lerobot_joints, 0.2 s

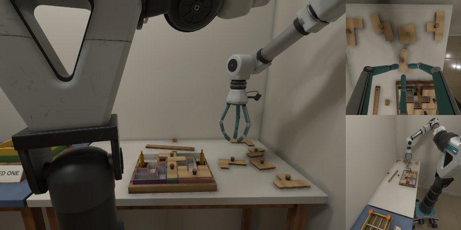R joints 44 109 -75 113 -89 58 53, 256 -519 119, 0 0 -100, -68 73 0, 30, tips 0 -22 200, 19 11 200, -18 11 200. Torso joints 498. Base. Camera -301 -79 382, 93 -29 -24, -30 -95 -1
{"j1.pos": 44.4, "j2.pos": 108.8, "j3.pos": -75.5, "j4.pos": 112.9, "j5.pos": -88.5, "j6.pos": 58.1, "j7.pos": 52.7, "grip.pos": 17, "thumb_x.pos": 0.0, "thumb_y.pos": -21.6, "thumb_z.pos": 199.8, "index_x.pos": 18.7, "index_y.pos": 10.9, "index_z.pos": 199.5, "middle_x.pos": -18.4, "middle_y.pos": 10.8, "middle_z.pos": 199.6, "t1.pos": 498.3, "forward.pos": 0.0, "left.pos": 0.0, "turn_left.pos": 0.0}

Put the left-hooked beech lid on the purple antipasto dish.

{"j1.pos": 42.3, "j2.pos": 105.1, "j3.pos": -78.5, "j4.pos": 109.7, "j5.pos": -91.0, "j6.pos": 53.3, "j7.pos": 53.3, "grip.pos": 17, "thumb_x.pos": 0.0, "thumb_y.pos": -22.3, "thumb_z.pos": 199.7, "index_x.pos": 19.1, "index_y.pos": 10.7, "index_z.pos": 199.9, "middle_x.pos": -18.3, "middle_y.pos": 10.8, "middle_z.pos": 199.7, "t1.pos": 498.2, "forward.pos": 0.0, "left.pos": 0.2, "turn_left.pos": 0.0}
